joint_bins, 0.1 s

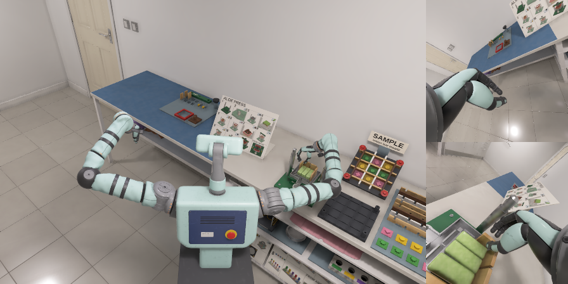R joints 35 86 -3 72 149 -104 -19, 496 -504 150, -7 8 -99, 67 75 2, 18, tips 12 24 105, 20 54 105, 5 54 105. L joints 100 115 -58 112 131 -89 48, 454 398 314, 0 0 -100, -100 9 0, 1, tips 13 -29 104, 13 -49 105, 6 -37 62. Torso joints 160. Base. Camera -764 60 1240, 79 -3 -61, -2 -100 3

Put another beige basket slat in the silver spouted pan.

143 131 122 121 129 120 135 57 128 128 128 128 128 128 128 128 128 128 128 128 128 128 128 128 3 128 128 128 128 128 128 128 128 128 128 128 128 128
